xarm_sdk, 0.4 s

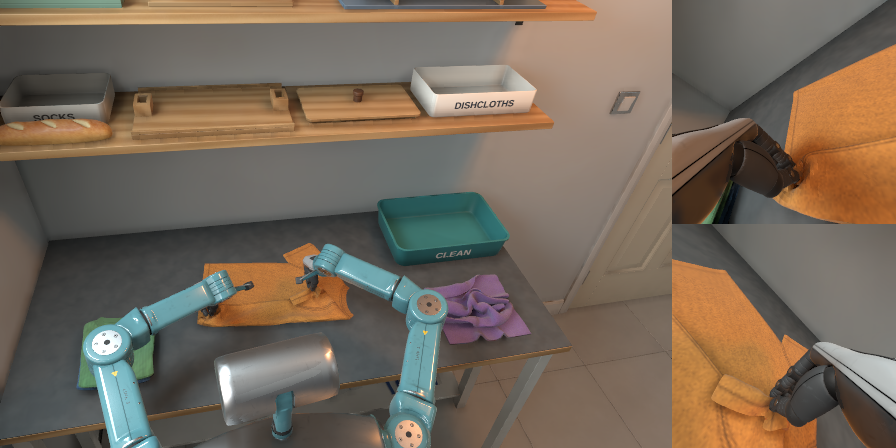R 724 -169 842, 0 0 -100, 100 9 0, 0, tips 14 34 123, 21 44 124, 5 45 124. L 687 132 828, 0 1 -100, -87 -49 0, 0, tips 18 -38 123, 21 -48 125, 5 -45 124. Base. Camera -281 69 1950, 73 -22 -64, -23 -97 7
right.set_servo_cartesian([723.7, -169.4, 842.0, -180.0, 0.2, 95.2])
right.set_gripper_position(0)
right.move_thumb(14.1, 34.4, 123.2)
right.move_index(21.1, 44.5, 123.6)
right.move_middle(4.7, 45.0, 124.4)
left.set_servo_cartesian([686.9, 131.8, 828.0, -179.9, 0.3, -60.6])
left.set_gripper_position(0)
left.move_thumb(17.9, -38.4, 123.4)
left.move_index(21.2, -47.9, 124.9)
left.move_middle(5.3, -45.3, 123.7)
base.move(0.0, 0.0, 0.0)

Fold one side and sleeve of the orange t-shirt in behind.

right.set_servo_cartesian([733.0, -170.8, 823.6, -180.2, 0.1, 97.5])
right.move_thumb(19.4, 66.4, 108.2)
right.move_index(17.6, 25.4, 112.6)
right.move_middle(5.1, 35.1, 118.6)
left.set_servo_cartesian([690.2, 132.2, 821.7, -180.0, 0.2, -54.2])
left.move_thumb(19.9, -70.0, 107.4)
left.move_index(18.1, -24.1, 111.6)
left.move_middle(4.8, -37.8, 119.2)
base.move(-0.1, 0.0, 0.0)
